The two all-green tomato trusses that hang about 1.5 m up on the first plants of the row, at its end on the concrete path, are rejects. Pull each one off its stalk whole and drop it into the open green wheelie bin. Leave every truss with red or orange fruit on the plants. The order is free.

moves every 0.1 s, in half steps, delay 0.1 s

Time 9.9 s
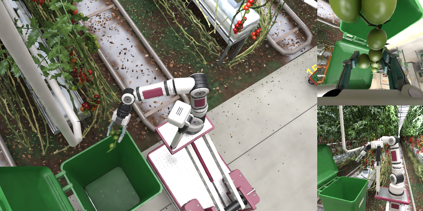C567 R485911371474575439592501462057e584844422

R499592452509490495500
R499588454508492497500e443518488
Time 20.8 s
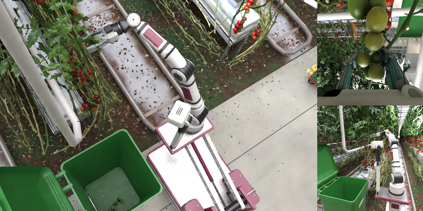C567 R454832467413522456545500411053e573851445

R571500514
R585504515
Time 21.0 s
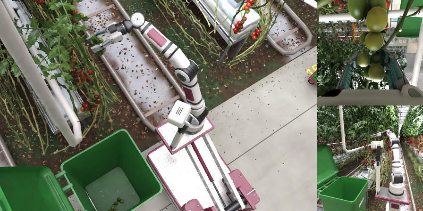C567 R461832469413522456545500410053e579848443

R582504509
R566504503
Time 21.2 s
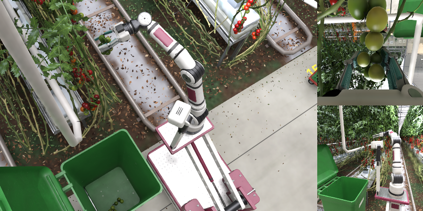C567 R470833470413522456545500410053e585846440

R536502500
hold
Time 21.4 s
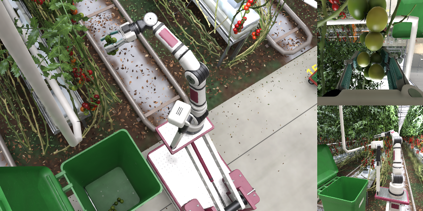C567 R474834470413522456545500410053e588845438

hold
R502496498
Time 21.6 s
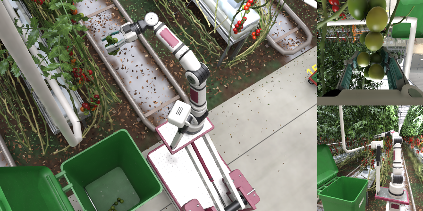C567 R474834470413522456545500411053e588845438

R505498494
R515510477504494496500
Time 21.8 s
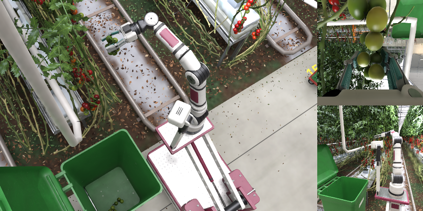C567 R475834470413522456545500411053e588845438

R525526456507486493500
R537542438511478487500
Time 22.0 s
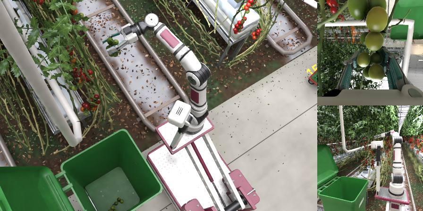C567 R477838466416526453549501413053e590844436

R544550424514474485500
R547554417514472483500
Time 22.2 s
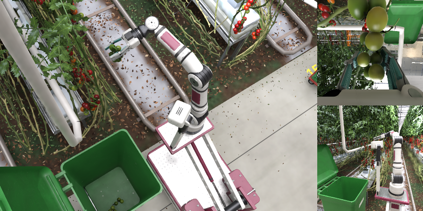C567 R481844458422532447557503418053e592844433

R547554417514472483500
R545556418516472484500
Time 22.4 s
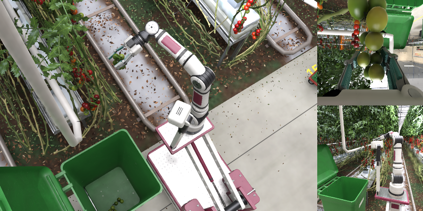C567 R486850448430539441565503424053e595843430

R543558420516474484500
R537562420514474485500
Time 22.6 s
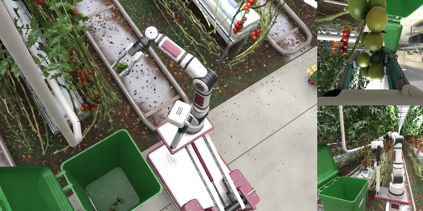C567 R491857440438547437572503431053e598843427

R531566421513478487500
R523568422513480487500
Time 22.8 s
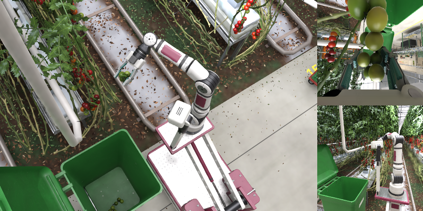C567 R494865431446552434578503438053e600842424

R518570424513482489500
R514572425513482489500
